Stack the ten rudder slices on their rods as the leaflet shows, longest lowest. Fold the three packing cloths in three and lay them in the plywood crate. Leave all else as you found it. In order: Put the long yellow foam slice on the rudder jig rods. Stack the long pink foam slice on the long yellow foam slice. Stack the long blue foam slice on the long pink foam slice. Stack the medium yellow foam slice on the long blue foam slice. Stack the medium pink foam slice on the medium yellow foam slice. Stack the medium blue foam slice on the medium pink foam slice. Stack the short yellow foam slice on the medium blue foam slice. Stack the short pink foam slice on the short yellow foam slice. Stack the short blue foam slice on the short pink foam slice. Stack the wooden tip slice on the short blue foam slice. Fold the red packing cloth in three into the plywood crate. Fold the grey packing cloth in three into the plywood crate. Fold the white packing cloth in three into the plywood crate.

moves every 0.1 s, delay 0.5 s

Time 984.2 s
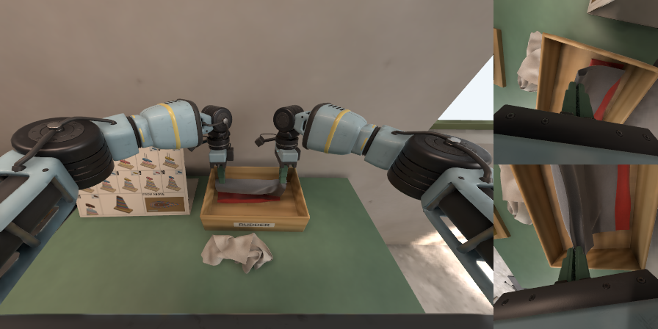C543 R531612346500595469498531595002e579553303 L477613344500595469498531595003e427547304 E500543

R500501499499500500500
hold
hold
hold
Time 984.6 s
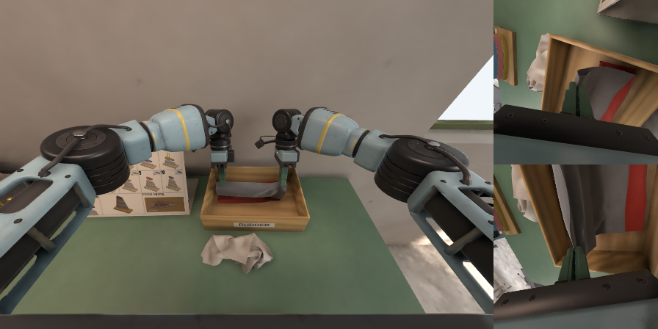C543 R531614344501592460498540592002e575555304 L478615342500592460498540591003e431550304 E500543

L500500500
hold
hold
R500502498 L500502499
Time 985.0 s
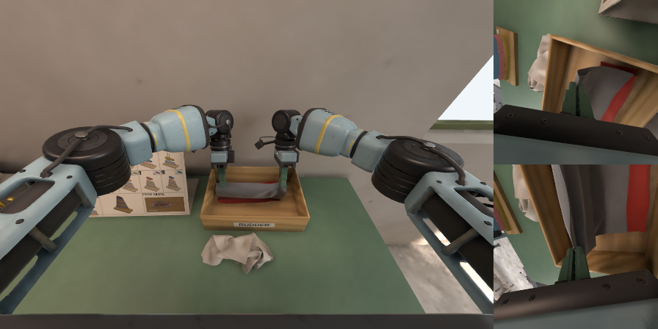C543 R531614344501591459498541591002e574555304 L477615342500591460498540591003e431550304 E500543

R500505496 L500505498
R500509494 L499509495
R499511492 L499511493
R499513489e508503499 L499513493499500499500
R499514488 L499513493
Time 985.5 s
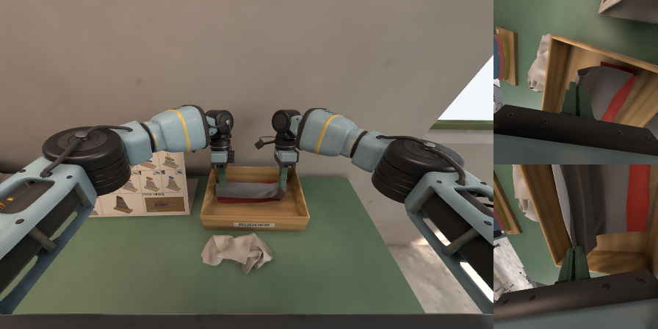C543 R531614344501591459498541591002e575555304 L478615342500592460498540591003e431550304 E500543

R500513490 L499513493
R500512491 L499511493
R500509494 L499508495
R499505496 L499505497
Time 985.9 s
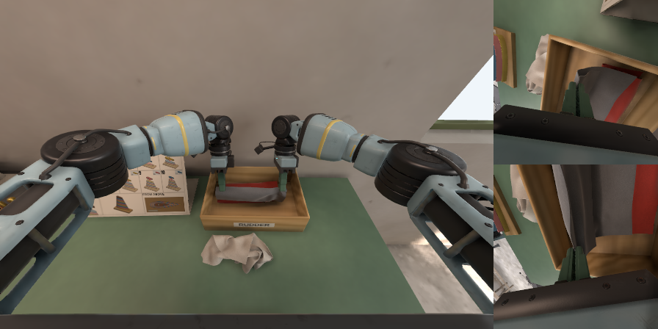C543 R531619340501591459498541591002e578557303 L477620340501591459498541591003e429552304 E500543

R499502498
R500501499
L500501500
hold
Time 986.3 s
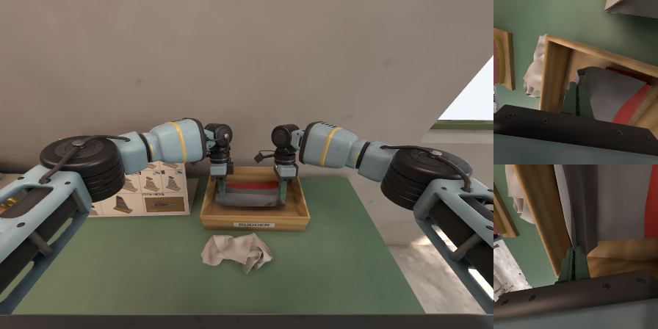C543 R531623337501591459498541591002e580559302 L477624337501591459498541591003e427554304 E500543

L500500500
hold
R500500501 L500499502
R500499504 L500499505
